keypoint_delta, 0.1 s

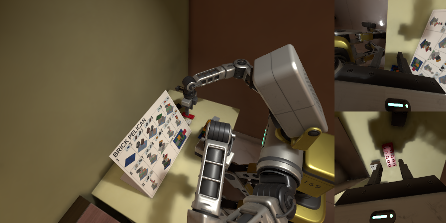R 68 796 730, 1 100 0, 49 0 87, 45. L 105 610 281, 0 100 0, -81 0 58, 39. Base. Camera 851, -6 73 68, 100 8 0

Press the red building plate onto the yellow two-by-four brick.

R500503501498499499499500498 L500500500
